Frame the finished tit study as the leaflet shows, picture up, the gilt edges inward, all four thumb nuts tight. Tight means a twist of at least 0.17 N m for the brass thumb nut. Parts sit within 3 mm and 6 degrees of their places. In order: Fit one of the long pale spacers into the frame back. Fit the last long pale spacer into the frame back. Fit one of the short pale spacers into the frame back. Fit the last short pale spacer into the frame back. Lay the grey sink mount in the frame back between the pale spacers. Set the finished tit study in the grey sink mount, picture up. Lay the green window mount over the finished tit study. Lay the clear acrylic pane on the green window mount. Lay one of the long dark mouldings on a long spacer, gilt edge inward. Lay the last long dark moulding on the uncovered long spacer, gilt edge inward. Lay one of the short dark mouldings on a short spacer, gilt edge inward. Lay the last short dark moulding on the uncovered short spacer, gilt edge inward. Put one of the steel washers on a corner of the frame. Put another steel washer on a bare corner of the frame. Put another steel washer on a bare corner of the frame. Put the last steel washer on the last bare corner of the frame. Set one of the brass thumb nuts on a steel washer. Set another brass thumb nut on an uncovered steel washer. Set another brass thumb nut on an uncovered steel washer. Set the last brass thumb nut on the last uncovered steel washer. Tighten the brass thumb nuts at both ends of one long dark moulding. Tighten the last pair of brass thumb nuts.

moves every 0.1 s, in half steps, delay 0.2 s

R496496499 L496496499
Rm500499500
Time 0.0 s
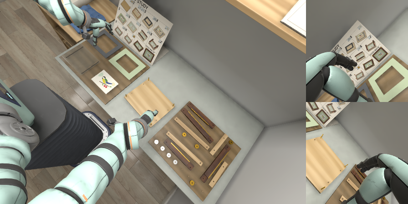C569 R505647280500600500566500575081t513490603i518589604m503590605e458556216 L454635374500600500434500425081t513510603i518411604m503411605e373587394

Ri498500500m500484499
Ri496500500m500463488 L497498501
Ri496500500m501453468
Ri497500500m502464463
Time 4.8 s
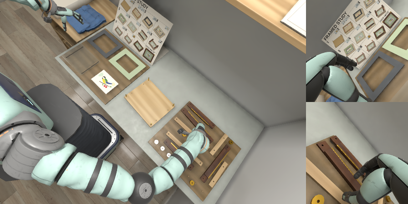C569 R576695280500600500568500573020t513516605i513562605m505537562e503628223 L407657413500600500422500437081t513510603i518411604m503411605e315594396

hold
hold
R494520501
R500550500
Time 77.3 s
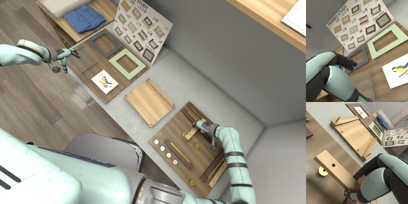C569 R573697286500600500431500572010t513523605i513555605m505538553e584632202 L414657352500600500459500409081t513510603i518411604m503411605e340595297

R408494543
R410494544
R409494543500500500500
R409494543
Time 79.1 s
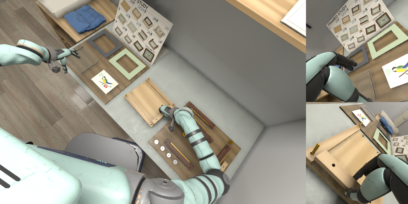C569 R533707306499600499432500574010t513523605i513555605m505538553e575651223 L414657352500600500459500409081t513510603i518411604m503411605e340594297

hold
R499502498
R498508501502500499500
R500510500
R500508500502498499500
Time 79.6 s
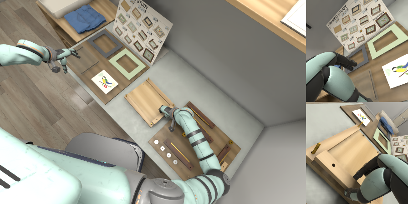C569 R533708306499600500432500574010t513523605i513555605m505538553e574651223 L414657352500600500459500409081t513510603i518411604m503411605e340594297

hold
R499500498
R499500498
R499502498
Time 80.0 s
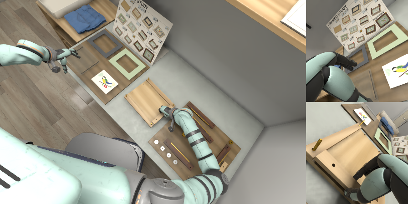C569 R533710307500600500432500573010t513523605i513555605m505538553e574652223 L414657352500600500459500409081t513510603i518411604m503411605e340594297

R499504498
R499504498
R500502500499500503500
R500502500499498503500
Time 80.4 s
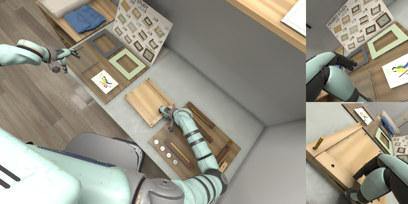C569 R533711307500600500432499573010t513523605i513555605m505538553e573653223 L414657352500600500459500409081t513510603i518411604m503411605e340594297

R502502499498502501500
R503502496500504500500
hold
R501502497500500500500t502512496
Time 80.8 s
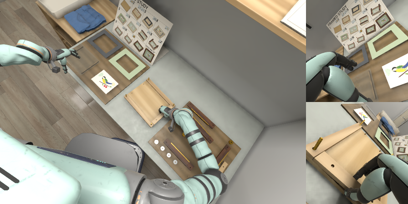C569 R533711307499600500432499574010t513523605i513555605m505538553e573652223 L414657352500600500459500409081t513510603i518411604m503411605e340595297

hold
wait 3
R501504497500502500500
R503504496500504500500
R503504496500504500500
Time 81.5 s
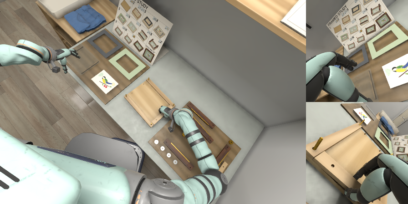C569 R533711307498600500433499574010t513523604i513555605m505538553e573653223 L414657352501600500459500409081t513510603i518411604m503411605e340594297

R501504497500500500500
R501504497500496500500
hold
R501504497499502498500
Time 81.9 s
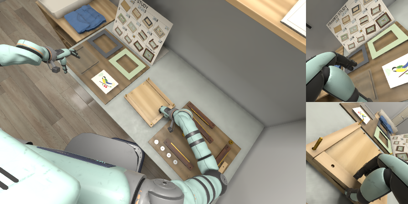C569 R533711307498600500433498574010t513524604i513555605m505538553e573653223 L414657352501600500459500409081t513510603i518411604m503411605e340595297

hold
hold
R503504496498502501500
R504506495498504501500
